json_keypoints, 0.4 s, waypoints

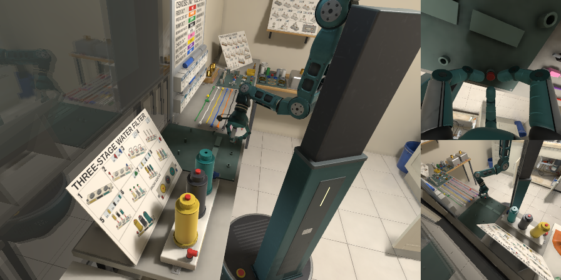R 262 182 22, 0 0 -100, 75 -66 0, 28, tips 0 -22 137, 19 11 137, -20 11 137. Base. Camera -634 664 697, 77 -30 -56, -31 -95 9
{"arm": {"points": [261.6, 182.1, 142.1, 244.0, 198.1, 22.1, 279.9, 166.2, 22.1], "thumb": [0.0, -22.1, 136.7], "index": [19.2, 11.1, 136.7], "middle": [-19.6, 11.3, 136.9]}, "base": [0.0, 0.0, 0.000]}

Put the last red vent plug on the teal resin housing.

{"arm": {"points": [261.6, 182.1, 127.7, 244.3, 198.1, 7.6, 279.9, 166.5, 7.7], "thumb": [0.0, -22.2, 137.1], "index": [19.7, 11.1, 136.6], "middle": [-19.2, 11.6, 136.8]}, "base": [0.1, 0.0, 0.000]}
